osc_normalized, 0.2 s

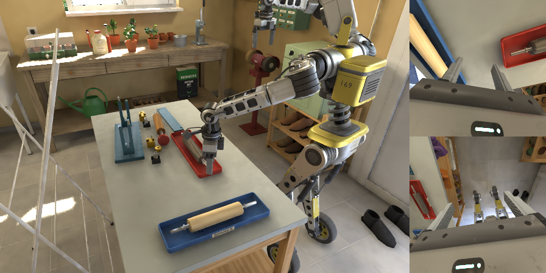R 436 31 412, 0 0 -100, 0 -100 0, 110. L 73 641 124, 1 0 -100, 74 -68 0, 64. Base. Camera -563 1129 720, 70 -51 -51, -59 -81 0

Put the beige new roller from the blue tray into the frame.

[0.000, 0.000, 0.000, 0.000, 0.000, 0.000, -1.00, -0.276, 0.104, 0.019, -0.006, 0.009, 0.309, -0.16, 0.000, 0.000, 0.000]
